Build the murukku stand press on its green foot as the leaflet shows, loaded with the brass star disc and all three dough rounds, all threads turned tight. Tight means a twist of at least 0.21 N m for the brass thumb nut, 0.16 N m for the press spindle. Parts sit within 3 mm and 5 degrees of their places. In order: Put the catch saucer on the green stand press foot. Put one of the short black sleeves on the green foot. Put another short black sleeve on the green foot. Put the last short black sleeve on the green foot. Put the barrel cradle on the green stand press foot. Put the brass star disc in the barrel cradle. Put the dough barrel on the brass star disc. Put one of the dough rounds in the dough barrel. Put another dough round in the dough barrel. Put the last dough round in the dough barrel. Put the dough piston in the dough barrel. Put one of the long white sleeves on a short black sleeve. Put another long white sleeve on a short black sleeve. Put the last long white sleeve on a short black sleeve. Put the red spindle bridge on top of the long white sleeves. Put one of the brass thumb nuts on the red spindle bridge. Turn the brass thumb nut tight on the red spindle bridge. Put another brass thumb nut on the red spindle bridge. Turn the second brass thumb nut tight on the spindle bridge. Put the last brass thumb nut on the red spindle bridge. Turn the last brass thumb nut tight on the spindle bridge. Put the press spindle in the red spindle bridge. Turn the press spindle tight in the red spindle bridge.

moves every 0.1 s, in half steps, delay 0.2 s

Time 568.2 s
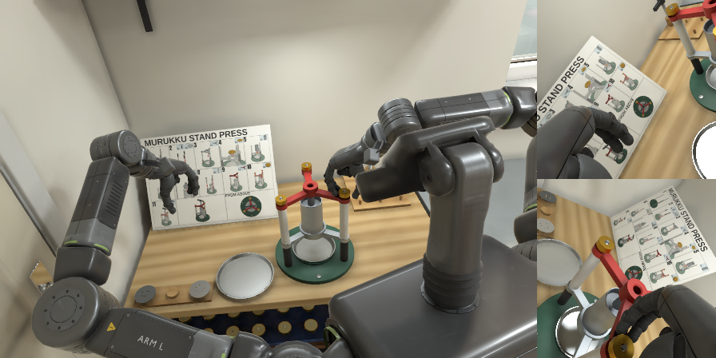C535 R527640424500600500407500538030t515524624i524569625m506569625r490540566l479539560e628598416 L430634422500600500453500412059t515490624i524416625m507416625r490459566l479461560e414614331

R502500501498396499500t500504500i500497500m501500500
R503500499499416502500i500496500m500501500
R503500497499494502500t500503499i499499500m500497499
R503498497500568500500t501511497i499495499m499492498r500500498l500501498
R503498497500600500500t502515496i499494498m500491497r500500497l501500497
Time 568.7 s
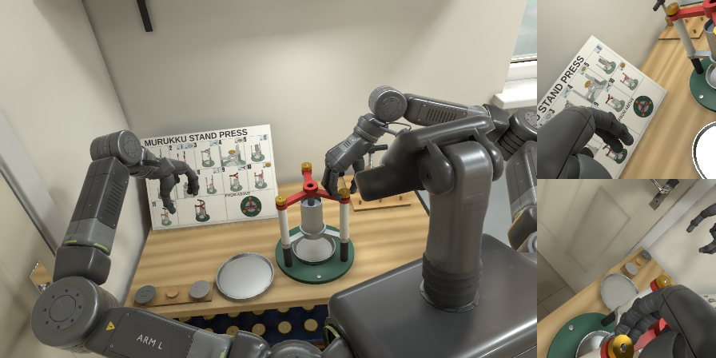C535 R527640424500600500403500476023t515528624i524566625m506566625r490540566l479539560e623614423 L429634422500600500453500412059t515490624i524416625m507416625r490459566l479461560e414614331

R503498497500602500500t502516496i499492498m500491497l501501497
R501498498500602500500t503517494i499492497m500490496r500500497l501501497e494442486
R501498498502602501500t503519493i498490497m499489495r500500497
R501498498502606501500l500500498
R501498498502610501500r500500497l500500498
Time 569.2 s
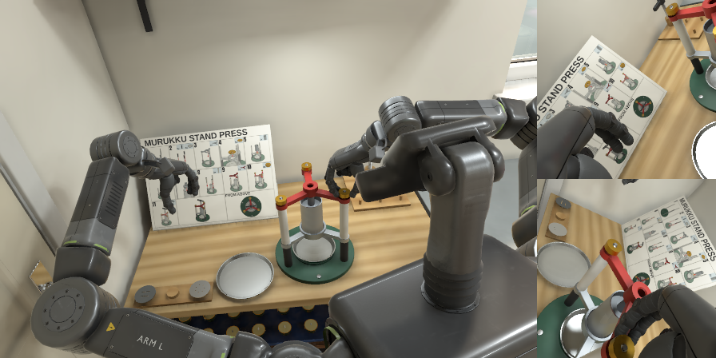C535 R527640424500600499420500560019t515530624i524566625m506564625r491540561l479540555e625601419 L430634422500600500453500412059t515490624i524416625m507416625r490459566l479461560e414614331

R500498500501614498500l500500498e403420489
R500498500501618498500
R500498500501620498500i499492498m500491497r499501498l500501498e385434479
R500498500501616498500e389428459
R502498501501614498500t501510497i500496499m500495498e393414433
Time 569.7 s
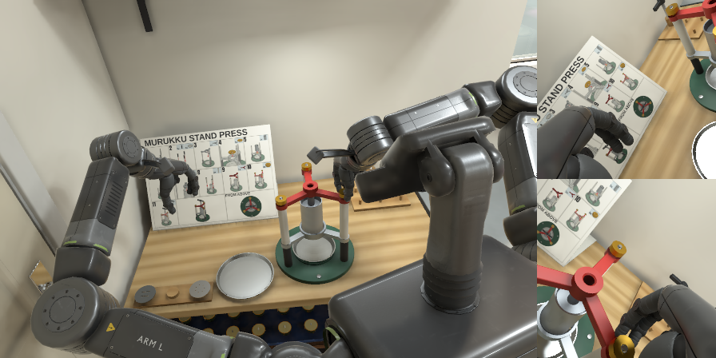C535 R527640424499600499519501598019t514530623i523565625m506564625r490541557l479541552e602584417 L429634422500600500453500412059t515490624i524416625m507416625r490459566l479461560e414614331

R502496501501616498500t501500500i499500500m500499500r501499501l500499501e400436439
R502496501501594498500t501499500i500501500m500501500
R502498501501548498500t501499500i500502500m500502500
Rt501498500i500502500m500501499
Rt501498500i500503500m500502499
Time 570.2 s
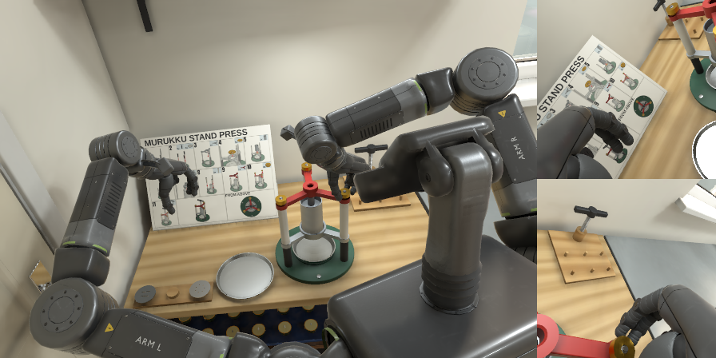C535 R526640424500600500580500560024t514527624i524567625m506566625r491540558l478540553e582573407 L429634422500600500453500412059t515490624i524416625m507416625r490459566l479461560e414614331

Rt501498500i500501500
hold
Rm500501500r500500501
R503498499500476500500t500499500i500501500m500502501r500500502l501499502
R502498501499434502500r499501505l501498503e545496504
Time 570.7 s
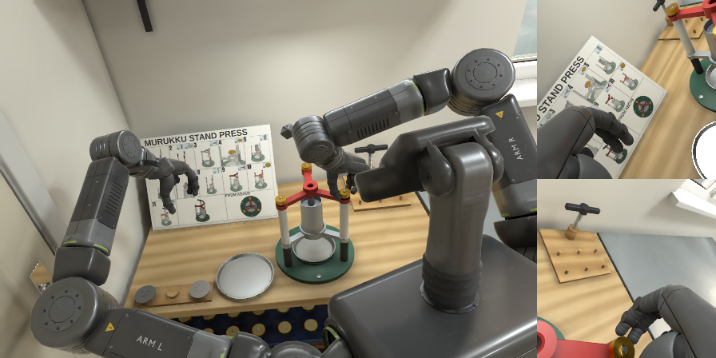C535 R526640424501600500579499562028t515525624i523568625m506568624r491540559l478540553e582572406 L429634422500600500453500412059t515490624i524416625m507416625r490459566l479461560e414614331

R504498501499402502500t500499501l500499505
R504496499500390500500i500501500r499499503
R503496497502390501500t500499500m501501500r500500502l500500503e598524520
R503498497499390502500r500500502
R501500496499388502500e609552521
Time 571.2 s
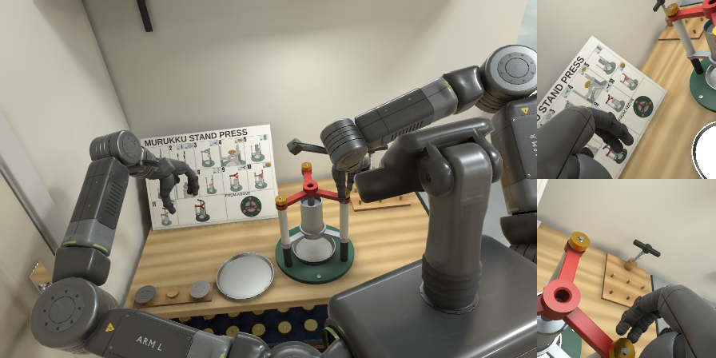C535 R526640424500600500513500599031t515523625i523570625m506570625r490540564l478539558e600575410 L430634422500600500453500412059t515490624i524416625m507416625r490459566l479461560e414614331

R503500499500390500500r500500502
R505498497500392500500r500500501
R504498499499394502500e575572515
R504498499499398502500
R503498499499402502500e530578524
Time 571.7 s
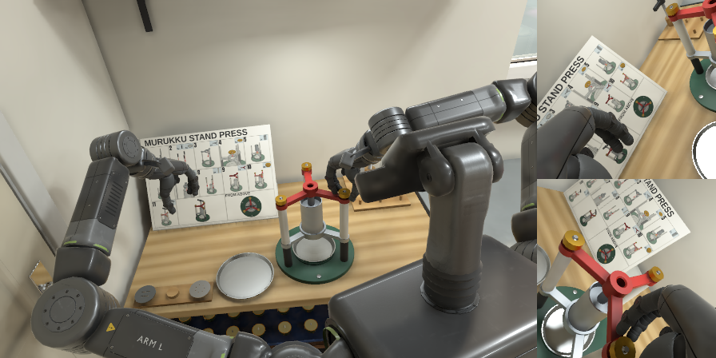C535 R527640424501600500425500566032t515523624i523570625m507571625r490540566l479538559e624590415 L430634422500600500453500412059t515490624i524416625m507416625r490459566l479461560e414614331

R501498498497402501500e505600539
R502500501497398501500e478604543
R504502501498392499500
R504498499500390500500
R503498497500388500500t500502500i500499500m500498500
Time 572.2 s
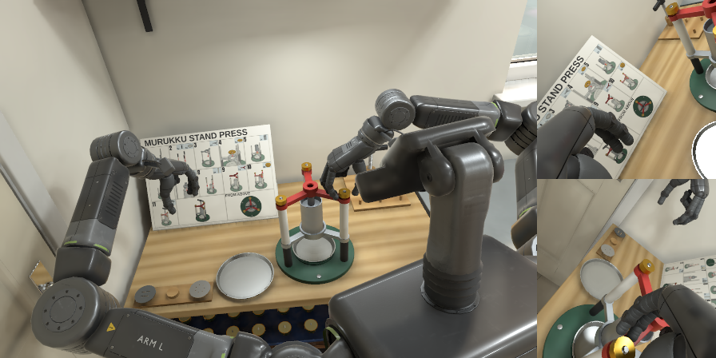C535 R527640424500600500402500481032t515523624i523570625m507570625r490540566l479538559e624612423 L430634422500600500453500412059t515490624i524416625m507416625r490459566l479461560e414614331

R501498498500388500500t500504500i500497500m500495500
R501500498500394500500e406512521
R503500499500432500500t500504500i500497500m500496500
R503498499500472500500t500501500i500499500m499500500
Rt501515496i499494498m499493497r500500499l500501499
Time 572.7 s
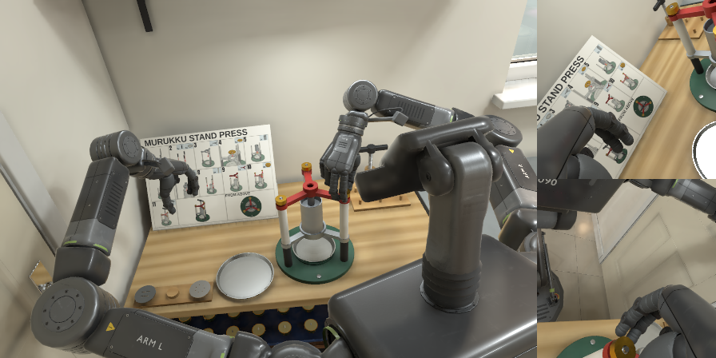C535 R527640424500600500452500412025t515527624i523567625m507566625r490540566l479538559e605618429 L429634422500600500453500412059t515490624i524416625m507416625r490459566l479461560e414614331

Rt503530488i498487495m499485493r500500497l501501498
Rt505540480i498481493m499479490l501500497
R501498498500508500500t504536483i498484494m500481491r500500497l501500497
R501498498500544500500t502528488i498487496m500483493r500500497
R501498496501584498500t503532486i498486496m500481492r500500497l500500498e574490485
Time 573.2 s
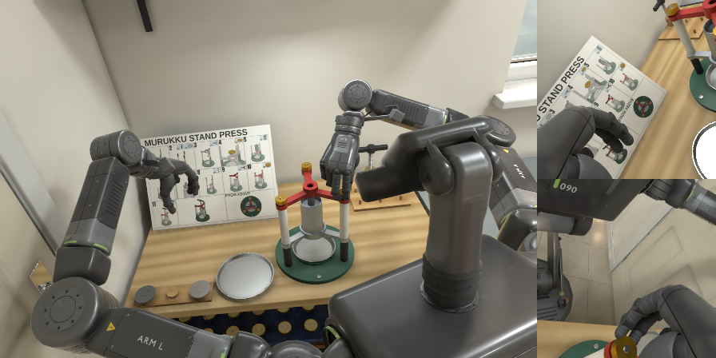C535 R527640424500600500453499412018t516531623i524563624m505565624r490540563l479539556e605618429 L430634422500600500453500412059t515490624i524416625m507416625r490459566l479461560e414614331

R501498496500606500500t503537482i497483494m499479490r500500497l500500498
R501498498500610500500t503536483m500480491l500501498
R500498500499608502500t503537482m500479490r500501497l500501498e568466471
R500498500502606501500t503535484i498485495m499480491l500501498 Le500508506
R500498500502604501500t502531486i499487495m499483492
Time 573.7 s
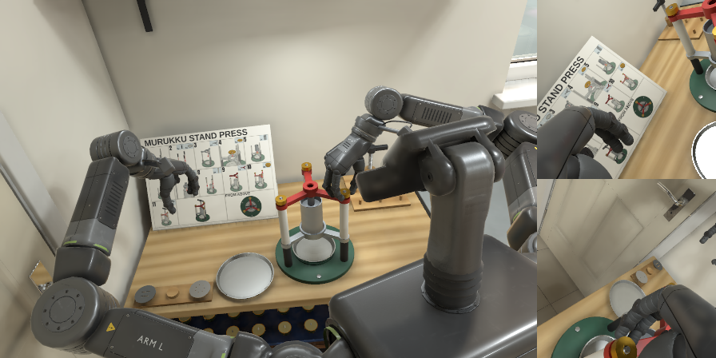C535 R527640424501600499402500478018t516530623i523563624m507565625r490540559l479540553e624613423 L430634422500600500453500412059t515490624i524416625m507416625r490459566l479461560e414614331

R499498502499600502500t503536482i498484494m499480490r499501499l500501499
R499498502499602502500t503539480i497483493m500479489e490442486
R499498502500604500500m499479490r500501499l500501499
R501498503501606498500r500501499
R501498503500610500500r500502499e421436496
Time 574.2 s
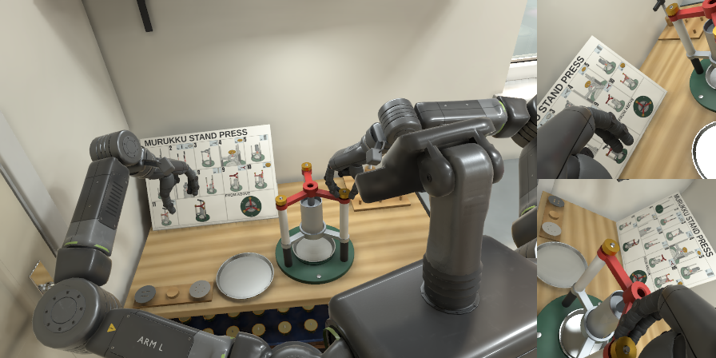C535 R526640423500600499423500564018t516531623i523563624m506565625r490541557l478541551e624599419 L430633422500600500453500412059t515490624i524416625m507416625r490459566l479461560e414615331

R503498503500610500500
R505498504501612498500e397440489
R505496504501586498500
R508496502503542499500
R510498503501514498500t510539480i498486495m499477489
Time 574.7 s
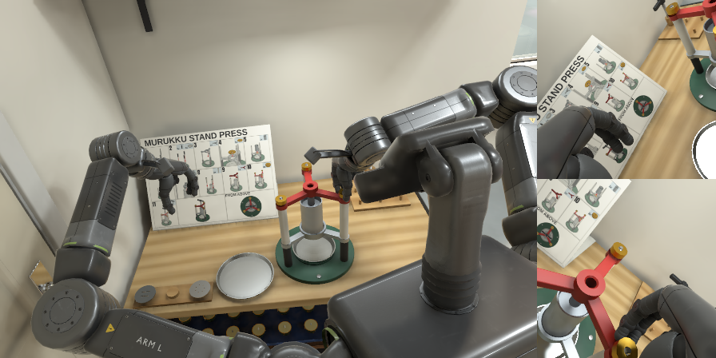C535 R525640424499600500503500600018t510530623i523561624m507566625r490543556l478542551e603585417 L429634422500600500453500412059t515490624i524416625m507416625r490459566l479461560e414614331

hold
hold
R504498499498526499500t510541479m493479489e473488494
R504498499498550499500e454468479
R506498500499540497500t512541479m494477489
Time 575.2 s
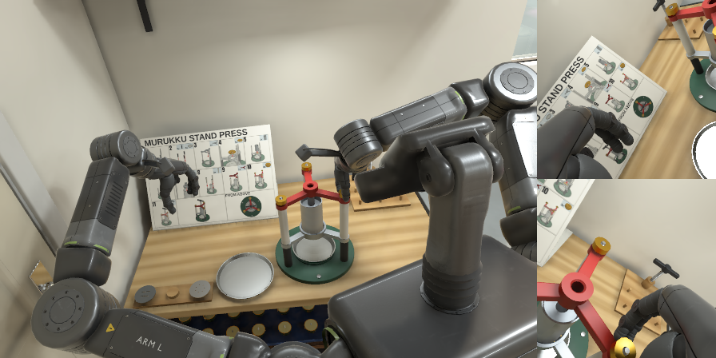C535 R526640424499600500520500598018t510530623i524561624m508565625r490543556l478542551e600584417 L430634422500600500453500412059t515490624i524416625m507416625r490459566l479461560e414614331

R506496500501518498500
Rt515540479i497485494m503480490e495494496
R506498502i497484493m506485492
hold
hold
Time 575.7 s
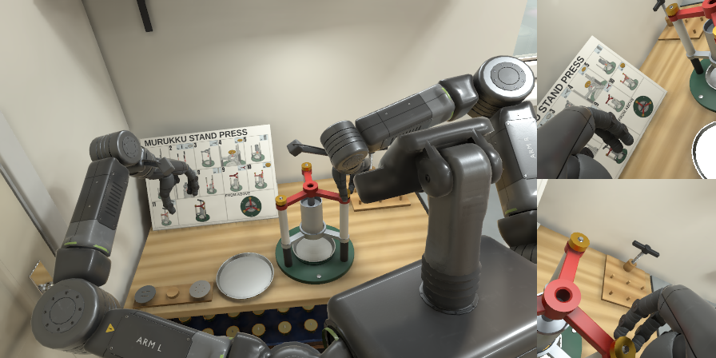C535 R527640424500600501532499595017t513530623i524564625m505561624r490543556l478542551e595580414 L430633422500600500453500412059t515490624i524416625m507416625r490459566l479461560e414615331

R499498504498500499500t505522493i498490497m500492497
Rt499500500i500499500m500499500
Rt500499500i500501500m500501500
Rt501499500i500502500m500502500
Rt501500499i500503500m500502499
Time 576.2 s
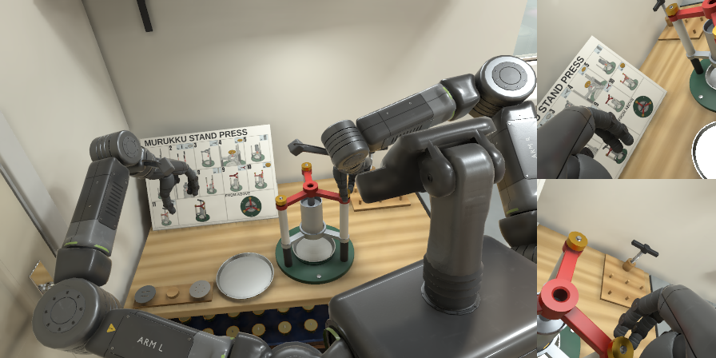C535 R527640424500600501532499595021t511526624i525564625m505562624r490543556l478542551e595580414 L430634422500600500453500412059t515490624i524416625m507416625r490459566l479461560e414615331

Rt502500499i500503500m500502500
Rt503496500i500506501m501507501r500498504l500499503
Rt504496500m501507501r500499503
Rt503497501i499503501r500498507l501498506
Rt501500501r500500504l500499503
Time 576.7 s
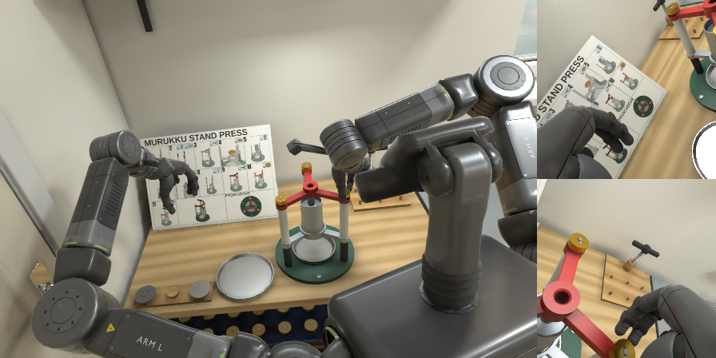C535 R526640425500600501532499595034t515522624i525571625m506570625r490542559l478541553e595580414 L429634422500600500453500412059t515490624i524416625m507416625r490459566l479461560e414615331

Rr500500504
Rr500500502l500500502
Rr500500502
hold
Rr500499501l501500502
Rr500499501
Rr500499501
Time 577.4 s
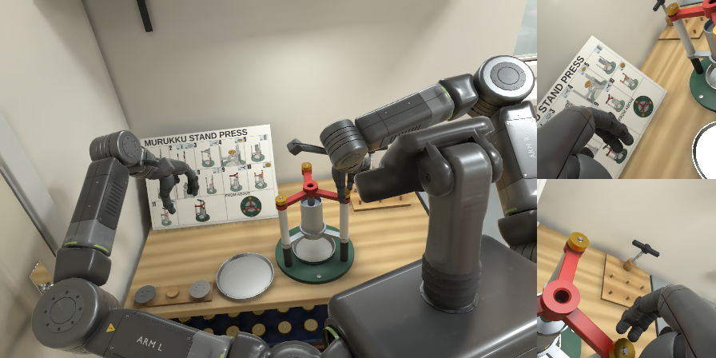C535 R526640424500600500532500595034t515522625i524571626m506571625r490540566l479540559e595580414 L429634422500600500453500412059t515490624i524416625m507416625r490459566l479461560e414615331

R503486499t500498500i500502500m501502501
R503466499e505480485
R507456511e510466474
R513464533502500501500m500501500e517476480
R521478561504500499500
R530492585
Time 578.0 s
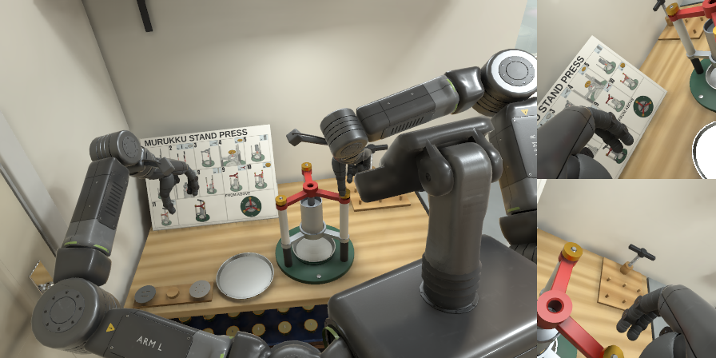C535 R528633429500600501532499595038t515520625i524573626m507573626r490540566l479540559e597575410 L429634422500600500453500412059t515490624i524416625m507416625r490459566l479461560e414614331

R537502597504500499500
R538510600504500499500
R540514599504500499500e529526515
R541516597506498500500e529528515
R544522595506498500500e527538521
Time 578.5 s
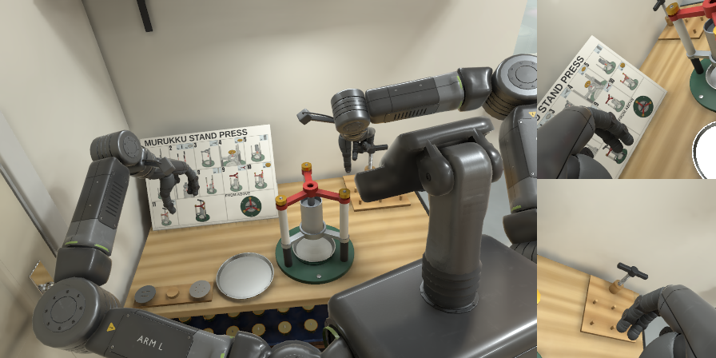C535 R536635452501600503532496595038t515520625i524573626m506573626r490540566l479540559e605581414 L430634422500600500453500412059t515490624i524416625m507416625r490459566l479461560e414615331

R547526592505500497500
R549530593504500499500
R547534590506500500500
R550536589506500500500
R550538589506500500500
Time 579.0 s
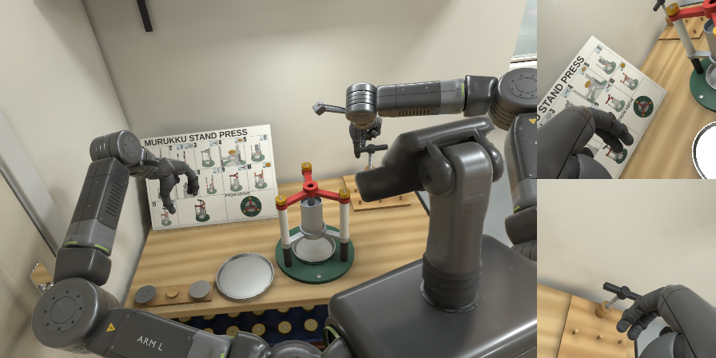C535 R547642476503600507531492595038t515520625i524573626m506573626r490540566l479540559e612591419 L429634422500600500453500412059t515490624i524416625m507416625r490459566l479461560e414615331

R548538588506500500500e504532514
R543540589e496530513
R542536588504498499500
R538534587506498500500
R532530577506500500500
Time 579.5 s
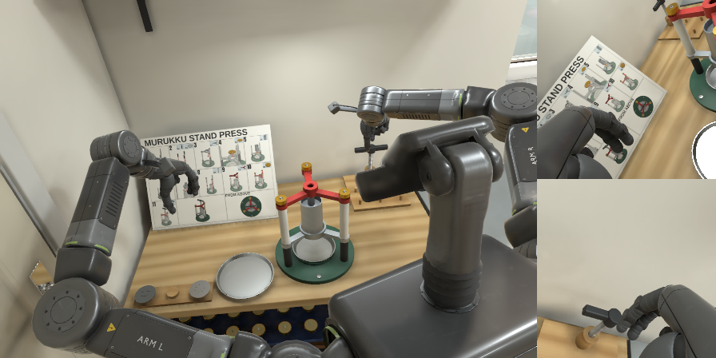C535 R560653503504599511531489595038t515520625i524573626m506573626r490540566l479540559e613599423 L430634422500600500453500412059t515490624i524416625m507416625r490459566l479461560e414615331

R523522562504500499500
R513512540504500499500
R503502516
hold
R501496498
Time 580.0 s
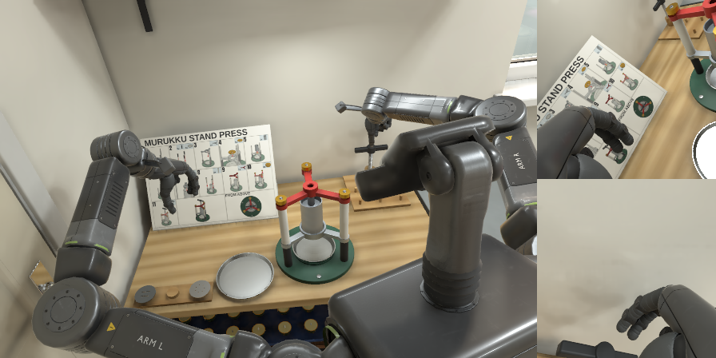C535 R564658514505599513531486594038t515520625i524573626m506573626r490540566l479540559e609606426 L430634422500600500453500412059t515490624i524416625m507416625r490459566l479461560e414615331

hold
R501502498
R497514501
R496526505
R496534505
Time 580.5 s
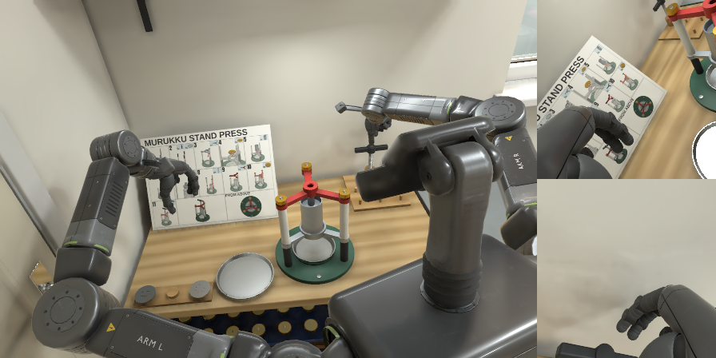C535 R564660515504599514531486594038t515520625i524573626m506573626r490540566l479540559e609607426 L430634422500600500453500412059t515490624i524416625m507416625r490459566l479461560e414615331

R499536502t500504500i500496500m500496500e490514505
R500532500t500506499i500496499m500497499
R500524500t501516496i499491498m500492497r500500498l500500498
R503512499t500503499i500497499m500498499r499500500l500499500
Rt501508498i500495499m500496499r500500498l500500499
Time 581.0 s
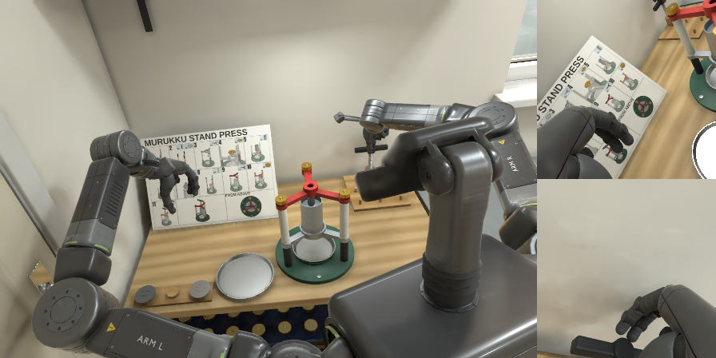C535 R563668516504599514531486594023t516530623i523566624m506568624r490540565l479540558e607610427 L430634422500600500453500412059t515490624i524416625m507416625r490459566l479461560e414615331

Rt499494502i501503501m500501502r500500501l500500501
Rt500493502m500502501
Rt501511497i499495499m499494498r500501500l501500500
Rt503532488i498483495m499484494r500500497l501500497
Rt505542479i497478492m499479491r500500497
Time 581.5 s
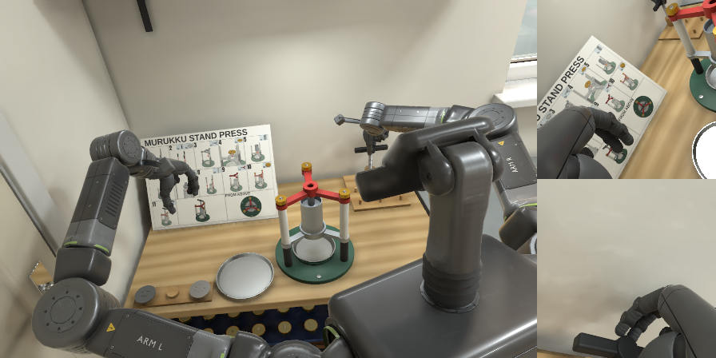C535 R564668516504599514531486594021t516530623i523565625m506567624r490540565l479539559e607610427 L430634422500600500453500412059t515490624i524416625m507416625r490459566l479461560e414615331

Rt504538481r500500497
Rt504538481i497480493m500479491r500500497l500500498
Rl500500498
Rt503532485i497483494m499482492r500500497l500501498
Rt503527489i497487496m498485494l501501498
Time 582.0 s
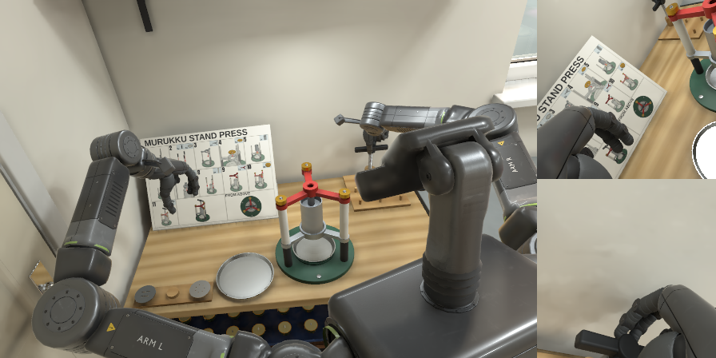C535 R564668516504599514531486594018t516531623i524563625m507566625r490540561l479539555e607610427 L430634422500600500453500412059t515490624i524416625m507416625r490459566l479461560e414615331

Rr500501497l500501498
Rl500501498
hold
R501496498i498486495r500501499l500501499
hold
hold
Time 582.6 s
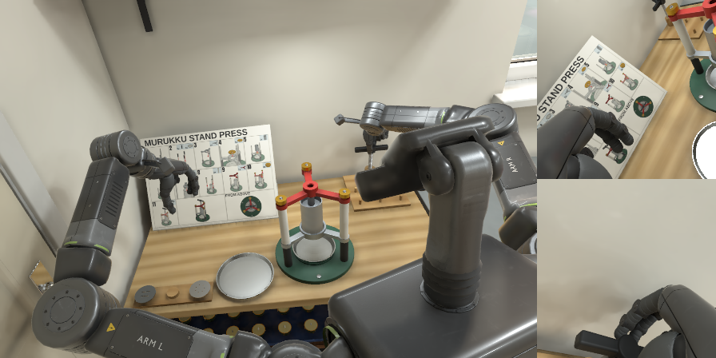C535 R564668516504599514531486594019t516531623i523564625m505566625r490541557l478541552e607610427 L430634422500600500453500412059t515490624i524416625m507416625r490459566l479461560e414615331

R503474497r499501499l500500499
R501450496
R499428496
R495422490t503530487m500484493r500501500e492466493
R477420472500502500500t503533485i498483494m500482492e487458490
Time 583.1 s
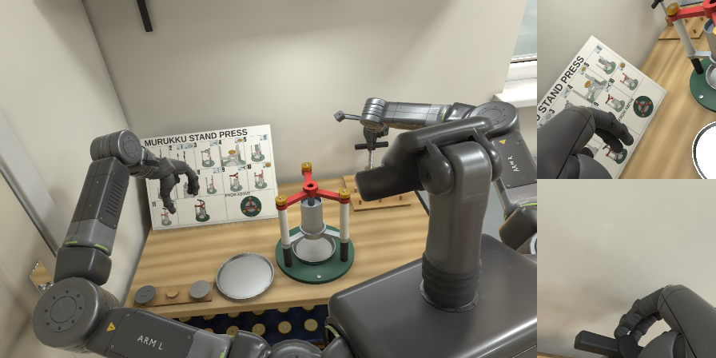C535 R564662516504599514531486594019t516531623i523564625m505566625r490542556l478542551e607607426 L430634422500600500453500412059t515490624i524416625m507416625r490459566l479461560e414615331

R460426452500504500500t504537482i497481493m500480491
R448430438500508500500t504539480i497480492m500479490
R442426432500510500500i497481492
R444430426500512500500
R446436418498510499500e468454482
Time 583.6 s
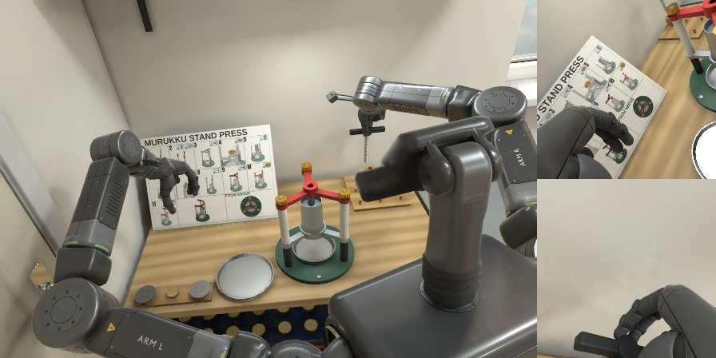C535 R555643506505599514534485593018t515531623i525563625m508566625r490543556l478542551e604596423 L430634422500600500453500412059t515490624i524416625m507416625r490459566l479461560e414615331

R447442414498508499500e469452478
R446448410500506500500
R444452409500506500500t507540479i495483493
R444454411
R443454409498502499500
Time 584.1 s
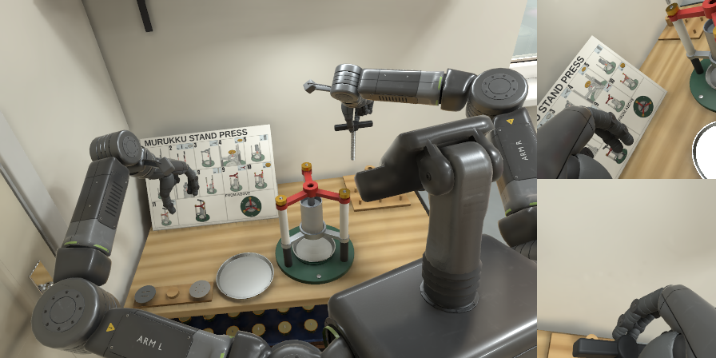C535 R540628484506599514541485590018t514531623i525562624m509566625r490543556l478542551e597585418 L429634422500600500453500412059t515490624i524416625m507416625r490459566l479461560e414615331

R443454409498502499500e456466474
R444454411498504499500e451466470
R444454411e449468469
R444456411500502500500e447472469
R444456411499502502500e445470462
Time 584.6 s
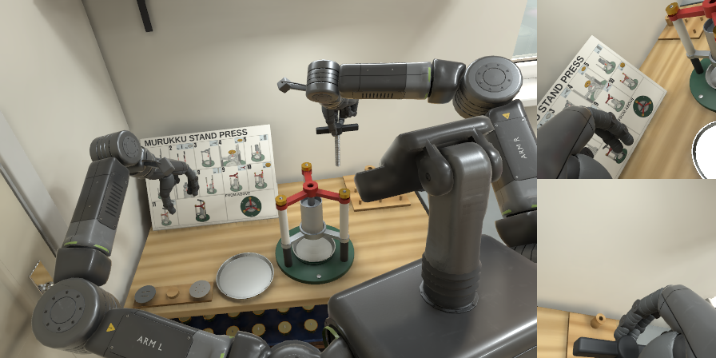C535 R525617461507599513544485589018t514530624i523562624m508566624r490543556l478542551e586577411 L429634422500600500453500412059t515490624i524416625m507416625r490459566l479461560e414615331

R444458411e441462448
R447458414500502500500e442464444
R457464430500502500500t508540479e450478457
R470474449500502500500e463490472
R487486473
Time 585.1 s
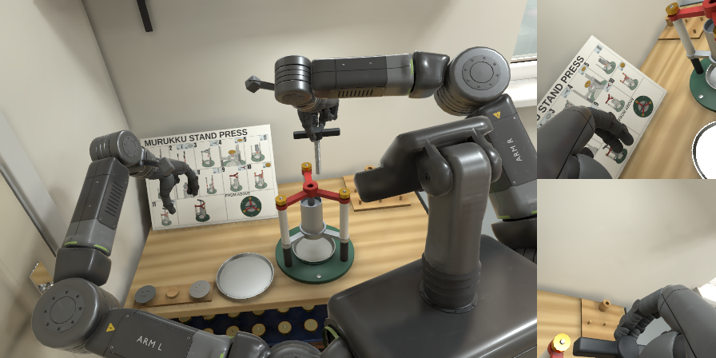C535 R509606437506599513546485588019t515530624i523562625m508566624r490543556l478542551e573568399 L429634422500600500453500412059t515490624i524416625m507416625r490459566l479461560e414615331

R499494491
hold
hold
hold
R503508499495500503500
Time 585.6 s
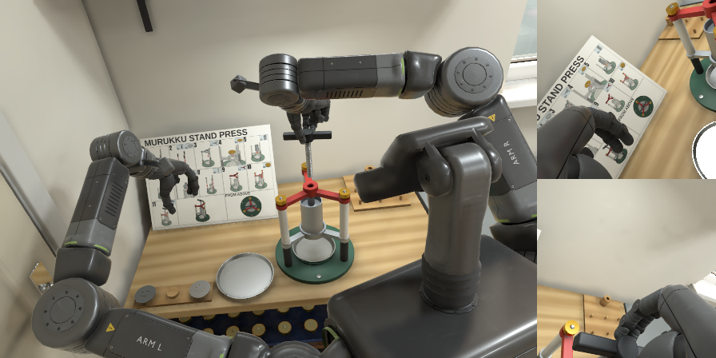C535 R506604434507599513546485588019t517530624i523563625m508565624r490543556l478542551e570568397 L430634422500600500453500412059t515490624i524416625m507416625r490459566l479461560e414615331

R504518499491502503500e501504504
R504524501491502501500e501500498
R504522499e499498496
R503520499
R504518499
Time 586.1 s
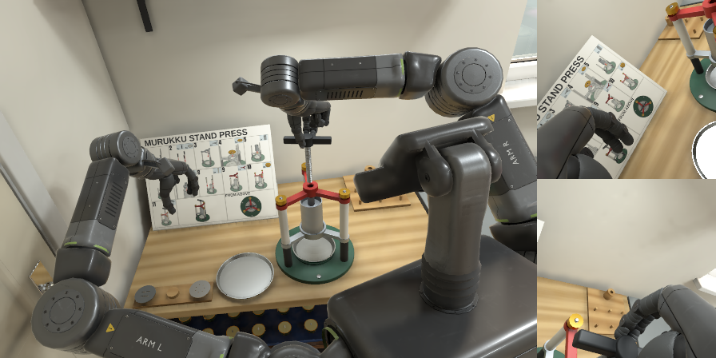C535 R506609434506600508547490588019t518530624i523563625m508565624r490543556l478542551e571568397 L429634422500600500453500412059t515490624i524416625m507416625r490459566l479461560e414615331

R503518499
R503518499
R503510499
hold
hold
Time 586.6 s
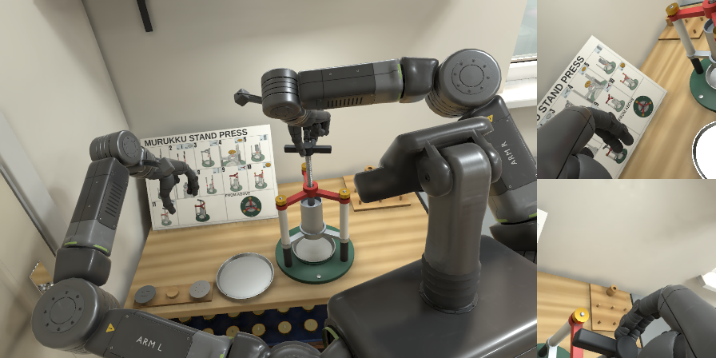C535 R506614434506600508547490588018t518530624i523563625m508565624r490543556l478542551e571569399 L429634422500600500453500412059t515490624i524416625m507416625r490459566l479461560e414615331

Rt503540479i498482493m497480490
hold
R503498499499508502500
R503498499499522502500
R501498498500534500500e462518501
R501496498500540500500
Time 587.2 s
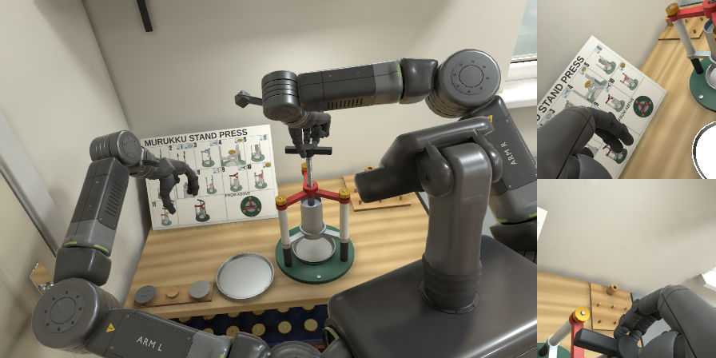C535 R507614434505600508550491586018t518531623i524563625m506565624r490543556l478542551e569570399 L429634422500600500453500412059t515490624i524416625m507416625r490459566l479461560e414615331

R503498499500540500500e456512486
R503498499500540500500e453500469
R503498499500530500500t501521492i498491497m500489496e460496467
Rt499500500i500499500m500499500
R503498499500504500500t500499500i500501500m500501500
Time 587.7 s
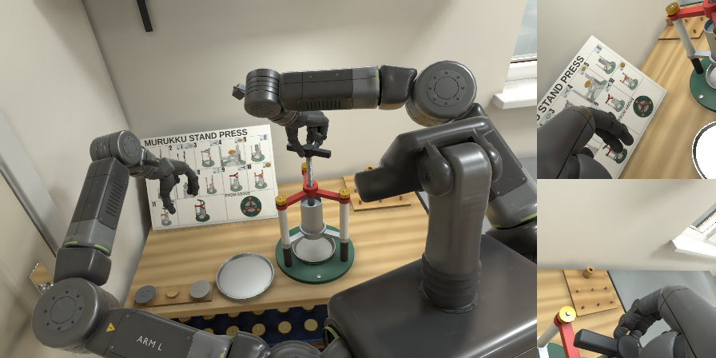C535 R506614435508600505576490564018t517531623i524563625m506565624r490543556l478542551e559571394 L429634422500600500453500412059t515490624i524416625m507416625r490459566l479461560e414615331

Rt500499500i500501500m500501500
Rt500499500i500502500m500501500
Rt500498500i500502500m500502500
Rt499493500i499506500m500506500r500498503l500499503
Rt499494500i499506500m500507500r500497504
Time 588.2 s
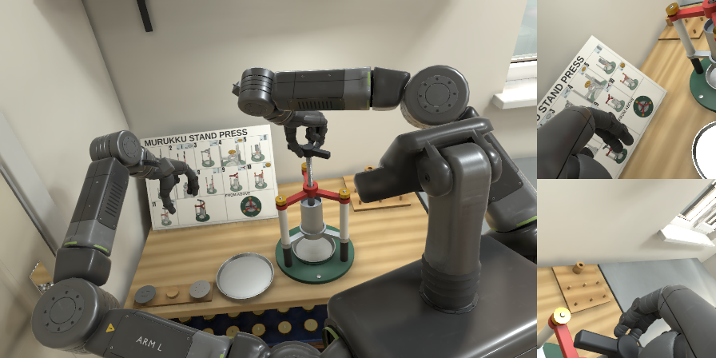C535 R506614434508600505579490561024t517528624i525566625m506568625r490543556l478542551e558571394 L429634422500600500453500412059t515490624i524416625m507416625r490459566l479461560e414615331

Ri499503500m500504500r500498506l501498506
Rt499499500m500499500l501499503
R503486497502498501500m500497500
R501468496502496501500r500500502l500500502e495490482
R500460494500488500500t500504500i500496500m500496500r500500504l500499504
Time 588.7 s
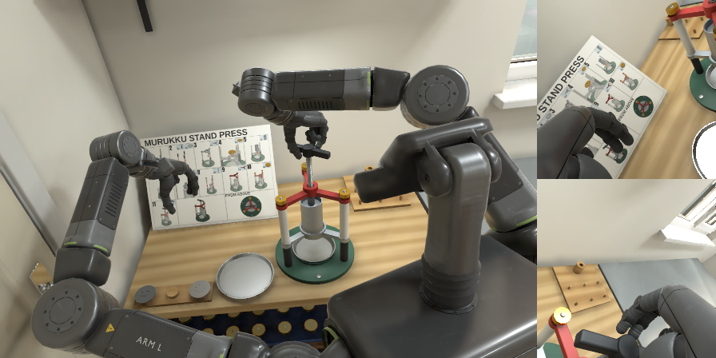C535 R506613434508600506578490562034t515522624i523571625m506572625r490540563l478540556e558571393 L429634422500600500453500412059t515490624i524416625m507416625r490459566l479461560e414615331

R497472489500478500500m500496500r500500503
R496486486502468501500i500496500m500496500e526492512
R494494486502462501500t499503500i500496500m500496500e533502529
R495498484502460501500i500496500m500496500e533510535
R495498484503460499500t500503500i500496500m500496500e530510532
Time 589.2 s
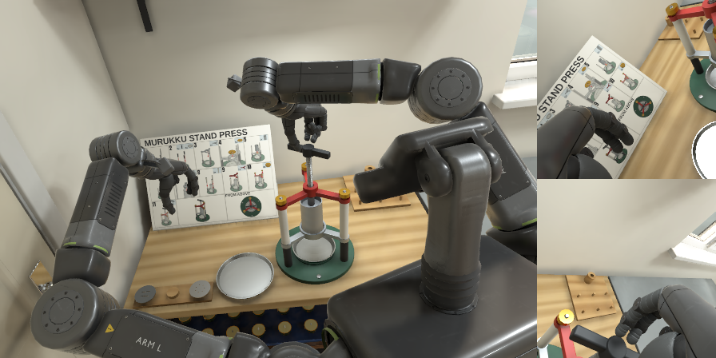C535 R504608432507599508563489577025t515526624i523566625m506567625r490540566l478539560e563568394 L429634422500600500453500412059t515490624i524416625m507416625r490459566l479461560e414615331

R493496483503460499500t500503500i500496500m500496500e529498515
R491496482502460501500i500496500m500496500e529482494
R493498481502460501500t500503500i500496500m500496500e531482493
R495498484502460501500t500503500i500496500m500496500e530490503
R492502485502462501500t500503500i500496500m500496500
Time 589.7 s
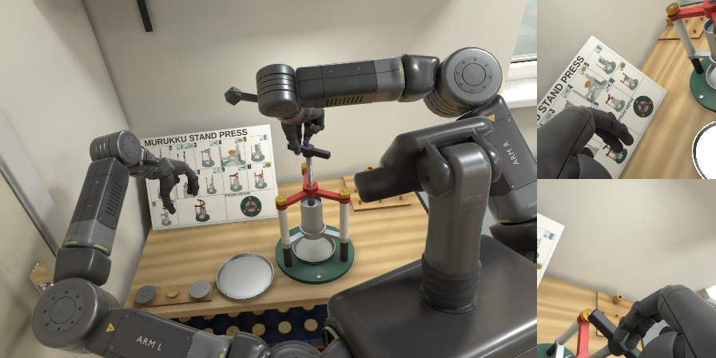C535 R502608428504599512528487595014t515531624i523559625m506560625r490540566l478539560e572567396 L429634422500600500453500412059t515490624i524416625m507416625r490459566l479461560e414615331

R492506487502462501500t500503500i500496500m500496500
R490518493500470500500t500503500i500495500m500496500
R489530501500482500500t500503500i500495500m500496500
R486530519500492500500t500503500i500496500m500496500
R480516538t500504500m500496500
